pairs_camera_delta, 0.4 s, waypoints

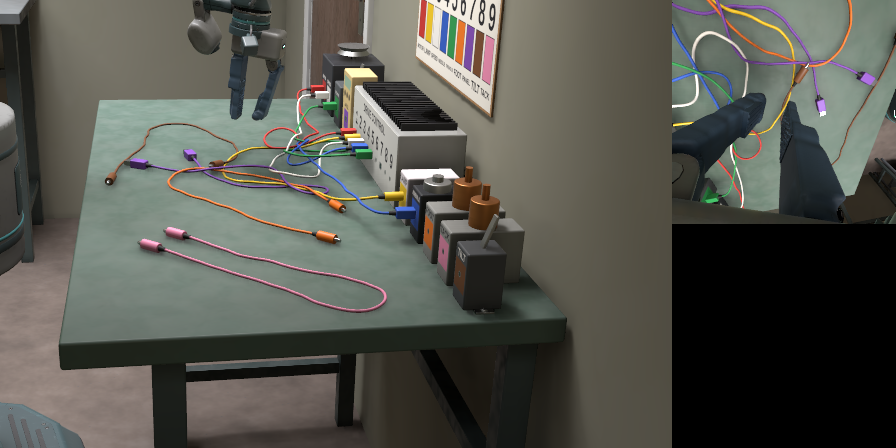R -164 -193 1649, -15 91 38, -97 -22 13, 24. Base. Camera 520, 4 -93 -36

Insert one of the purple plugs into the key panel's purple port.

position x=-75 y=-12 z=+15 rotation rx=+1.2 ry=-28.8 rz=-11.2
